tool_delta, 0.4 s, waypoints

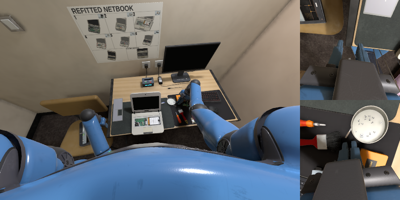R 268 832 448, -41 87 -28, -48 6 87, 9. L -348 759 206, -1 100 0, 100 1 7, 34. Base. Head -5 60. Camera 1614, 0 87 50, 100 0 0

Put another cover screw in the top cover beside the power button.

R497498511500499499501 L500500500 B500500500
